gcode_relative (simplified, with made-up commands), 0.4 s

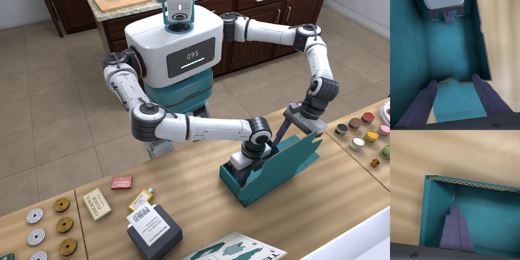R 515 -54 26, 0 -7 -100, 5 100 -7, 0. L 531 122 82, -2 -31 -95, -100 6 0, 72. Base. Camera 802 -448 826, -54 37 -75, 58 82 -1

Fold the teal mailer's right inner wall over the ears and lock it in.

T1 G91 G1 X0.1 Y-0.9 Z-19.9 A-3.6 B0.2 C0.0 S1.5
T2 G91 G1 X0.0 Y0.0 Z0.0 A0.0 B0.0 C0.0 S73.0
